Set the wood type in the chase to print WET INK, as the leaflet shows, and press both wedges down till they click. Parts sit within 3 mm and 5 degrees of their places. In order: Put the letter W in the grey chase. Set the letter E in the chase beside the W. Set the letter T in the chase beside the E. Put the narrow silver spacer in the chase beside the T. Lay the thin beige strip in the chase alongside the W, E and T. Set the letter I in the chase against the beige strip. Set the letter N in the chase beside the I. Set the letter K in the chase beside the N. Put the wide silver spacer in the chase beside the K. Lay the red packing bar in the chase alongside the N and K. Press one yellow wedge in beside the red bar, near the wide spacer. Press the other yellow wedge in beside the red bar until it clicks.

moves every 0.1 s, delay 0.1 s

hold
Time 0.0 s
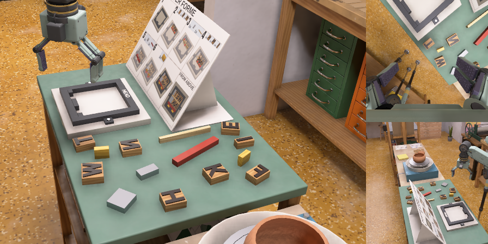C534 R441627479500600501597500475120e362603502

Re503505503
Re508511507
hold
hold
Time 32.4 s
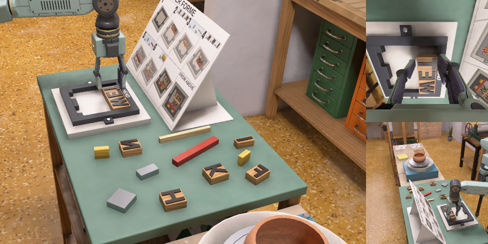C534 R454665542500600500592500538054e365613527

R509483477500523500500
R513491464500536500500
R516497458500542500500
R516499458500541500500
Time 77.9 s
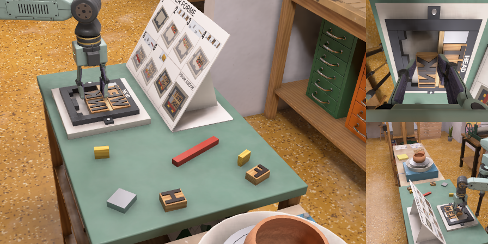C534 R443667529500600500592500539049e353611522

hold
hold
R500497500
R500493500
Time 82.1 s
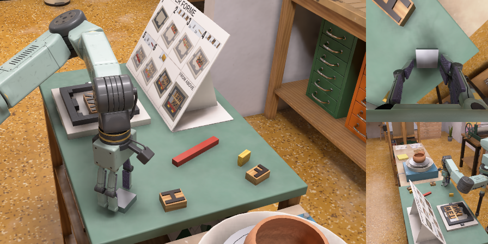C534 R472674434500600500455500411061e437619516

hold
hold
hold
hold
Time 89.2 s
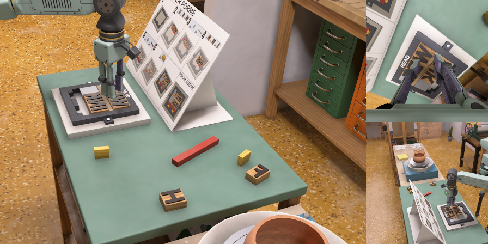C534 R462659519500600501450500414032e371610527

R539500461499468500500e546501503
R539500460500468500500e548498499
R539500461500469499500e549502497
R539500461500469499500e548501494
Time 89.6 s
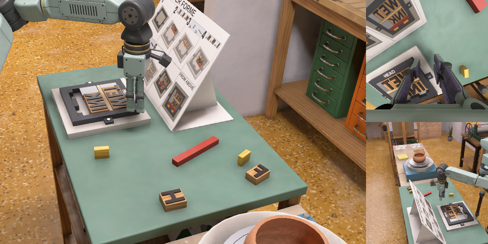C534 R479659503499600500494500400032e391609528

R540500460500468499500e552506492
R540500461500468499500e549499486
R539501461500469499500e548501483
R538503462500470499500e548505482
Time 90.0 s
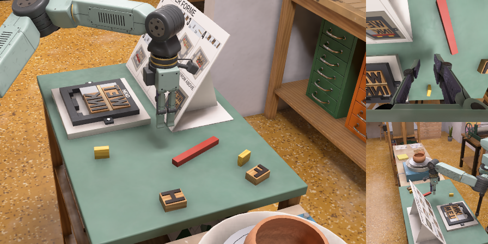C534 R494659488500600500534500406032e413609525

R535507465500472499500e542504481
R525513475500480499500
R513516487500489499500
R504511497
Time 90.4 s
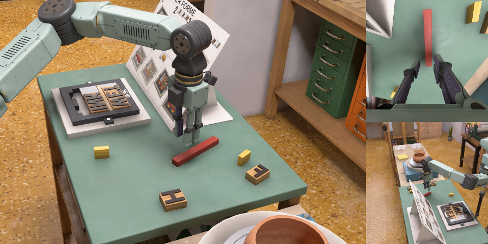C534 R509663473500600501568501427032e430611517

R501505500
hold
hold
hold
R500508500
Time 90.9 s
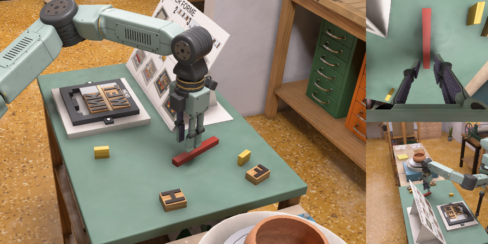C534 R510665473500600500569500428032e431612517

R499517500
R499521501
R499518501
R500511500
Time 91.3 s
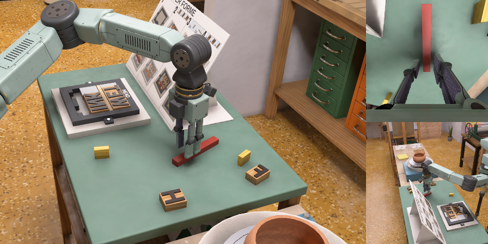C534 R510670473500600500569500428032e431614518

R500504500
R500501500
R500500500500500500477
R500500500
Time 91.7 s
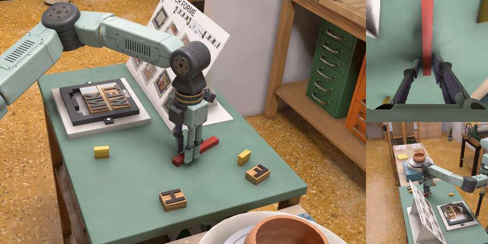C534 R510674473500600500569500428032e431615519

hold
hold
hold
hold
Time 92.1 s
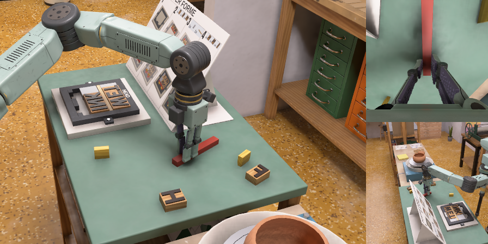C534 R510674473500600500569500428020e431615519

hold
hold
hold
hold
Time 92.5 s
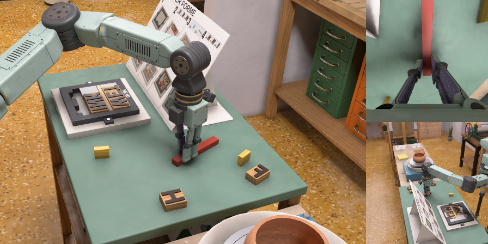C534 R510674473500600500569500428019e431615519

R500496500
R500490500
R500481500
R497474500500501500500
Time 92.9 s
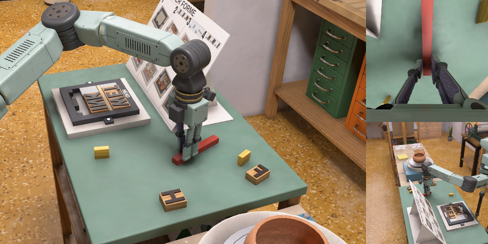C534 R510672473500600500569500428019e431615518

R486469503500508500500
R474467508500515500500
R461478514500522501500
R454492518500528501500
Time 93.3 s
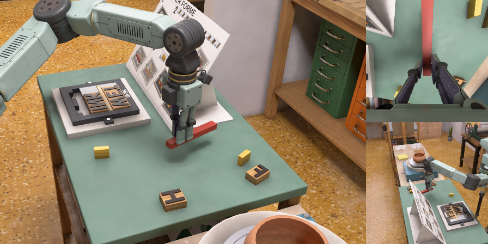C534 R504660475501600500561500421019e426610519

R453500524500530501500
R455501529500531501500
R457500534500530501500
R459500536500530501500e453516514
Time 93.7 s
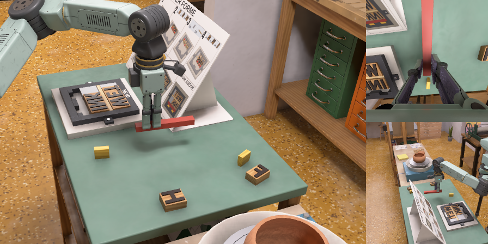C534 R485657484501600500523500403019e407614528

R461501538500530501500e450507508
R462501538500530501500e447498502
R462500538500530501500e446495498
R461500538500530501500e449500496
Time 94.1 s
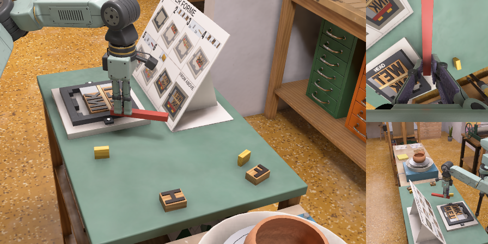C534 R468658499501600500479500402019e385618532

R462500538501529501500e452503494
R462501539501530500500e452503491
R462500539500530500500e454498487
R462500539500530500500e457496484
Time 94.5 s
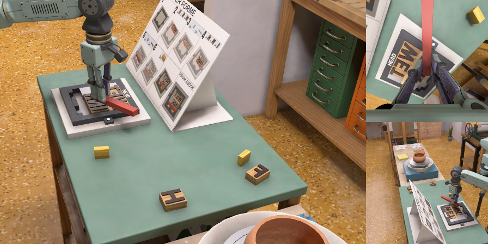C534 R451658515500600500440500420019e364618529

R464501537501529501500e462499485
R467503533501526501500e469501487
R476507524500519501500e478498489
R486509514500512500500e486499492
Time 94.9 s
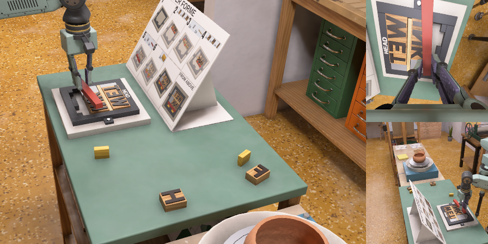C534 R437658529500600500415500447019e348618522

R495507506
R499503502
hold
hold
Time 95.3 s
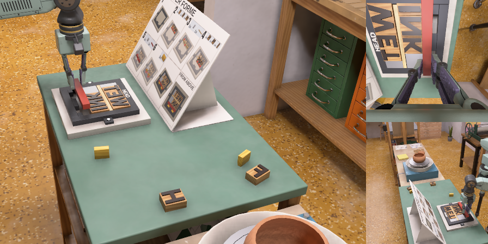C534 R432661534500600500408500461019e344618520

hold
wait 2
R500503498502500501500
R501507497503500501500
R501508498503500501500
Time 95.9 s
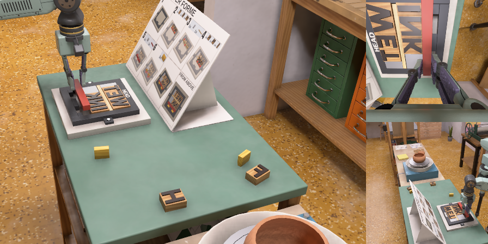C534 R432661534500600501408500460019e344618520

R500507500
R500505499
R501503497500500500500
R501502498
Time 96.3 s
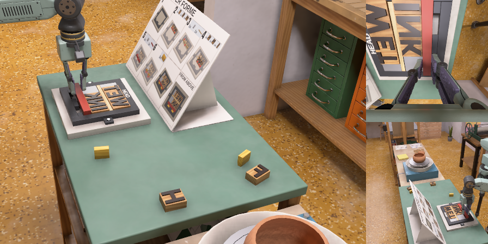C534 R432665533499600504408500460019e344618520

R500504500499500500500
R501506501498500499500
R501506502497500499500
R501504501497500499500
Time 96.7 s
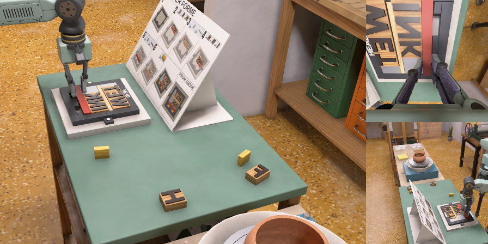C534 R432667533499600502408500461019e344620521

R501502501
hold
hold
R500500500500500499510
R500499500500500499504
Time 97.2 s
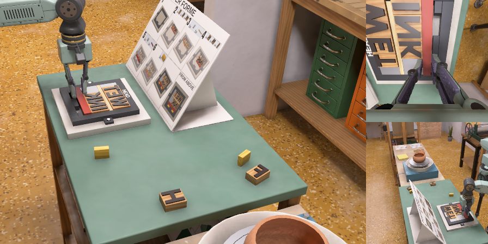C534 R432667533500600500408500461019e344621521

R500495500
R501490500
R502484497500498500500
R504480491500494500503
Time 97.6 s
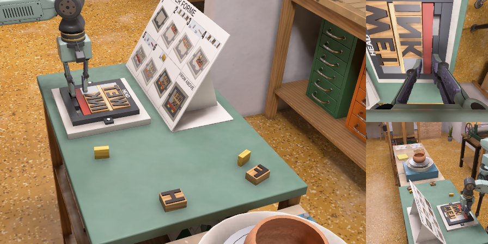C534 R433665533500600500408500461023e344620521

R509485476500485501500
R515492462500476501500
R518497455500471500500
R518499453500470500500e517485502
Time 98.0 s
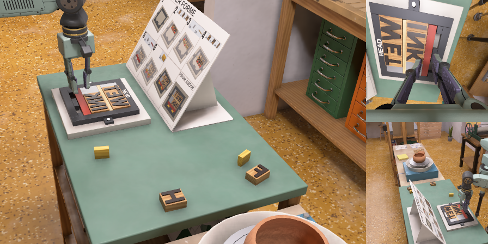C534 R436659524500600500418500443026e348613520

R518500453500469500500e523496509
R519501454499470499500e527500511
R519501452499470499500e532501512
R519500453499470500500e537501512
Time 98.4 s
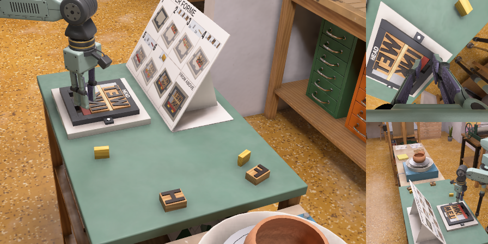C534 R445659504500600501451500413026e357608522

R519500454499470500500e541500510
R519501453500470500500e546502510
R517502455500471499500e546504508
R515505461499474499500e542505505
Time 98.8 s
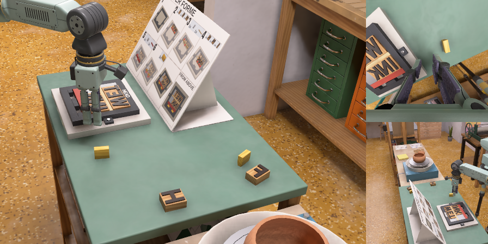C534 R453659484500600501493501400026e374608527

R510508474499483500500e528502502
R505509487499491500500e513501500
R502506496
R501503499
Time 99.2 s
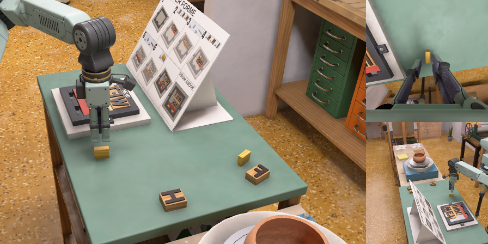C534 R458662473500600501519501402026e387608528

hold
hold
hold
R500509500
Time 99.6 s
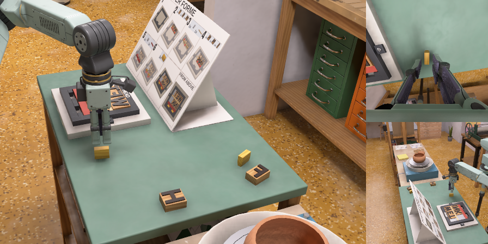C534 R458663472500600500520500402026e387609528

R500518500
R499520500
R500517500
R500511500
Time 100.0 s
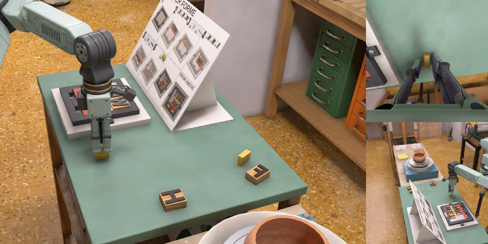C534 R458669472500600500520500402026e388611529

hold
hold
R500500500500500500474
hold
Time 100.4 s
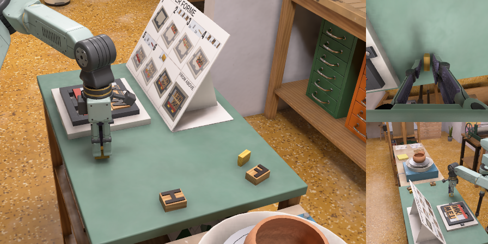C534 R458672472500600500520500402026e388612529

hold
hold
hold
hold
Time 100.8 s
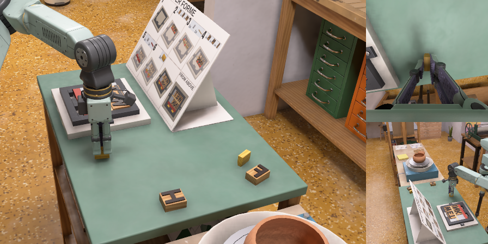C534 R458672472500600500520500402013e388612529

hold
hold
hold
hold
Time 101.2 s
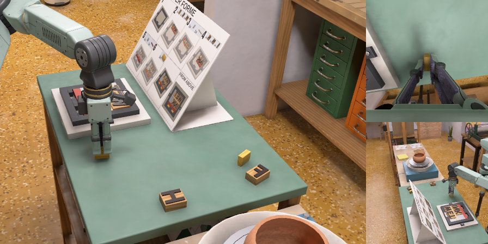C534 R458672472500600500520500402013e388612529

R500496500
R500490500
R500481500
R499473502500501500500
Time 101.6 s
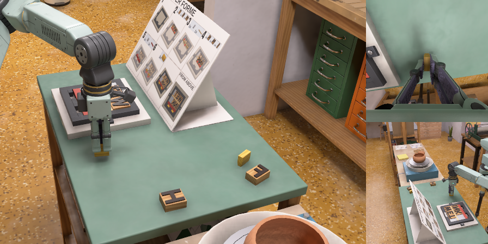C534 R458669472500600500520500402013e388611529

R494467512500507500500
R489465524500515500500
R482476537500523501500
R478490546500530501500e460519504
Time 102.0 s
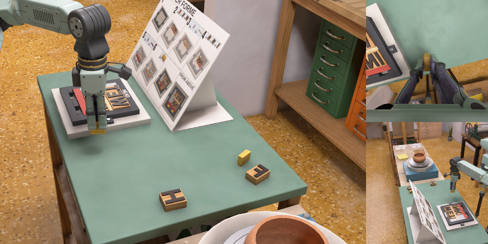C534 R455655479501600500505500400013e382610529

R477499550501532501500e450507496
R476500550501533500500e450502490
R475501550501533500500e454505489
R475501551501533500500e457502486
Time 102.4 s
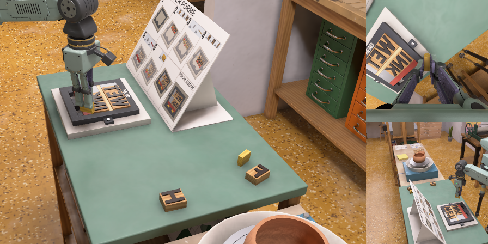C534 R444654500501600499459500409013e364616528

R476501550501533501500e462494483
R476500550501533501500e468497485
R477502549501532500500e474500487
R479506546501530500500e478502489
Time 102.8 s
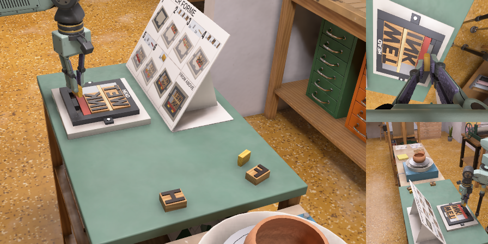C534 R435654518500600499426500433013e348616522

R485510532501521500500e485497490
R491513518501512500500e491499494
R497509506501505500500
hold
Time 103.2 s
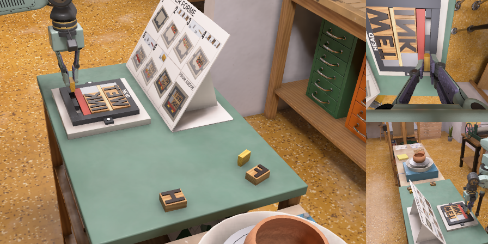C534 R428658532500600500409500459013e341616518

R500501500
hold
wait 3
R501503498505500502500
R502507496510500504500
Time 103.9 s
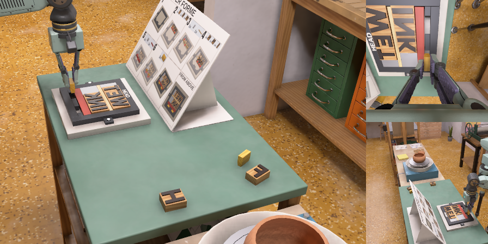C534 R428659532500600500408500461013e340617518

R502509495511500505500
R501508496509500504500
R501505497506500502500
R501502497
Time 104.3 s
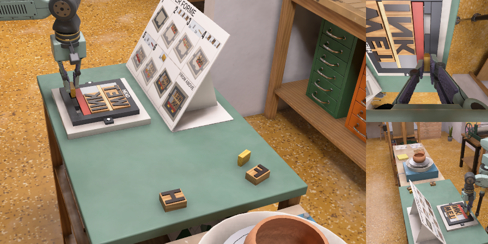C534 R428662531494599514408500461013e342613517

R501501498499500500500
R501501499497500499500
R501502500495500498500
R500503500494500497500
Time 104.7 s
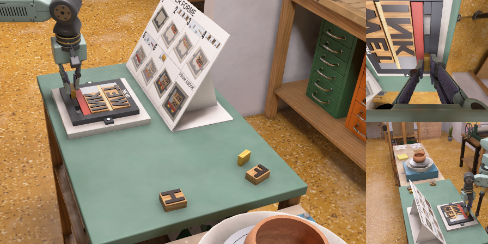C534 R429663530494599515408500461013e343613517

R499504502492500496500
R499504503491500496500
R500503502493500498500
hold
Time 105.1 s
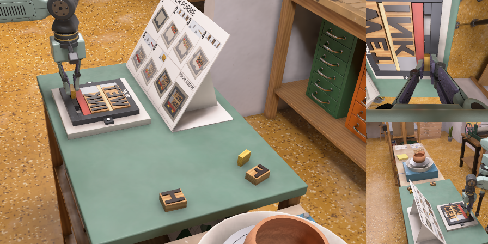C534 R428664531498600507408501461013e341617518

hold
hold
R499503500498500499500
R499506501497500498500
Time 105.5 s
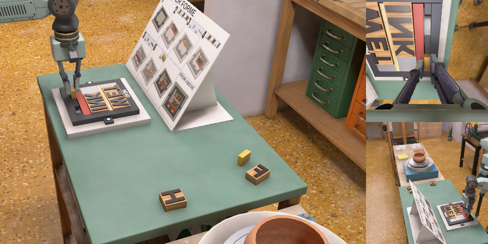C534 R428664531499600503408500461013e341618518

R500507501
R500507500
R500506500
R500507500
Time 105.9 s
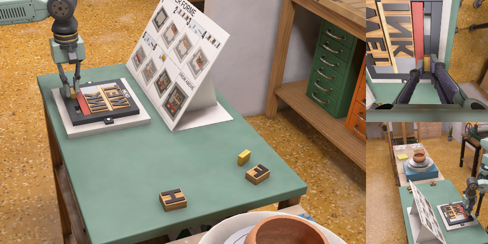C534 R428666531500600500408500461013e340620518

R500509500
R500510500
R501510500
hold
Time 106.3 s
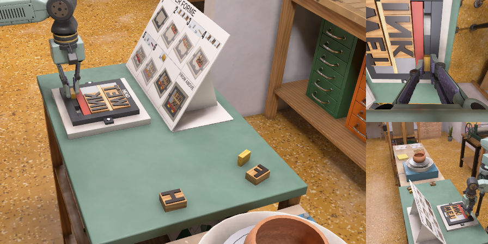C534 R428667531501600500408501461013e340621518

hold
R500506500
R500502500500500500500
R500500500
R500498500
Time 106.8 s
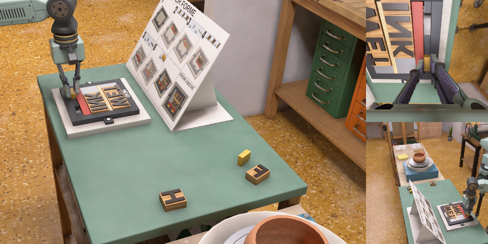C534 R428667532501600500408501461013e339621518

hold
hold
R500499500
R500500500500500500511
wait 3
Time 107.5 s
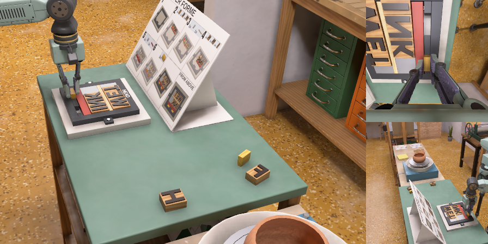C534 R428667531501600500408501461017e339621518

R500499500
R500496500
R501491500
R505484497500501500500
